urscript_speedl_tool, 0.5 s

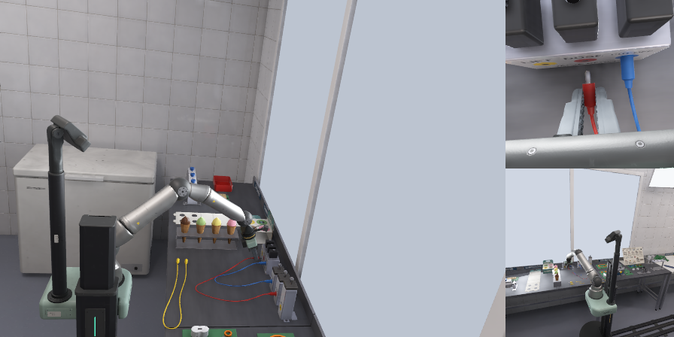R 165 1134 1824, 37 93 7, 16 1 -99, 12. Base. Camera 1188, 5 35 94, 99 -13 0

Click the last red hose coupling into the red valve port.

speedl(in_tool([0.029, -0.004, 0.013, -0.01, 0.01, 0.00]), a=5)
rq_move(254)
set_base([0.000, 0.000, 0.000])
